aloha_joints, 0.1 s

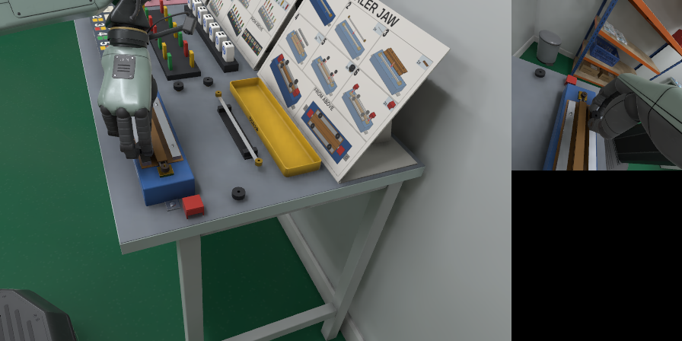R joints -2 17 75 -33 -111 116, 531 -102 874, 0 0 -100, -51 -86 0, 14, tips 20 40 148, 31 72 149, 8 74 149, -14 50 68. Torso joints 791. Base. Camera 375 -690 1361, 42 60 -68, 86 -51 7
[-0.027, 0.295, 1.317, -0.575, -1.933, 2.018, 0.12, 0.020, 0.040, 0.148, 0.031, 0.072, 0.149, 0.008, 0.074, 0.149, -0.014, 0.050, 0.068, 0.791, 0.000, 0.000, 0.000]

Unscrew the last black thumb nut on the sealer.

[-0.027, 0.295, 1.320, -0.576, -1.935, 2.017, 0.00, 0.021, 0.055, 0.143, 0.029, 0.065, 0.147, 0.008, 0.066, 0.146, -0.014, 0.052, 0.068, 0.791, 0.000, 0.000, 0.000]
